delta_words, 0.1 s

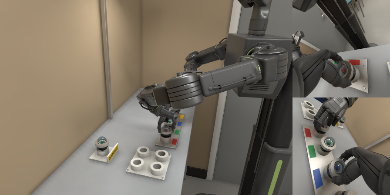R 148 477 982, 0 100 0, -94 0 -33, 52, tips 12 7 104, 20 71 105, 5 72 105, -9 35 48, -18 34 43. L 98 479 810, -1 100 0, -91 -1 -41, 52, tips 13 -6 104, 20 -71 105, 6 -71 105, -8 -35 48, -18 -35 43. Base. Camera 547, 0 37 93, 100 -1 0

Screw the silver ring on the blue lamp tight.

R left 2 up 2 away 1 ccw 29 open 2t499498500i500502500m500501500r500500500l500500500 L right 1 up 2 away 1 ccw 28 open 2t500501500i500498500m500498500r500501500l500501500 B500500500
